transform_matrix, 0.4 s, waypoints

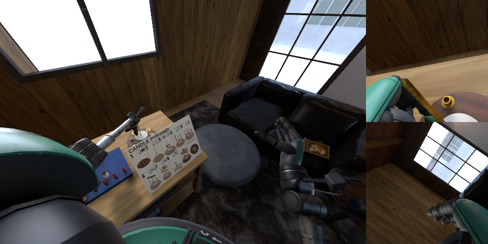R 468 -139 465, 64 75 16, 75 -65 10, 96, tips 15 -12 123, 21 106 124, 4 106 125, -13 107 122, -28 104 102. L 506 582 127, 20 -1 -98, -7 -100 0, 5, tips 16 -32 124, 16 -59 126, 7 -45 63, -10 -43 56, -22 -41 51. Base. Head 22 43. Camera 78 31 767, 68 27 -68, 37 -93 0
right matrix: -0.178 0.750 0.637 0.468 -0.056 -0.654 0.755 -0.139 0.982 0.098 0.159 0.465; gripper: 0.096; thumb: 0.015 -0.012 0.123; index: 0.021 0.106 0.124; middle: 0.004 0.106 0.125; ring: -0.013 0.107 0.122; little: -0.028 0.104 0.102
left matrix: 0.976 -0.073 0.205 0.506 -0.072 -0.997 -0.012 0.582 0.205 -0.003 -0.979 0.127; gripper: 0.005; thumb: 0.016 -0.032 0.124; index: 0.016 -0.059 0.126; middle: 0.007 -0.045 0.063; ring: -0.010 -0.043 0.056; little: -0.022 -0.041 0.051
base: 0.000 0.000 0.000
head: 0.384 0.749

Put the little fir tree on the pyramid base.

right matrix: -0.178 0.751 0.636 0.467 -0.057 -0.653 0.755 -0.139 0.982 0.099 0.159 0.465
left matrix: 0.975 -0.075 0.211 0.507 -0.080 -0.997 0.015 0.582 0.209 -0.031 -0.977 0.122; gripper: 0.000; thumb: 0.017 -0.042 0.121; index: 0.018 -0.048 0.122; ring: -0.011 -0.043 0.055; little: -0.021 -0.041 0.051
base: 0.000 0.000 -0.001
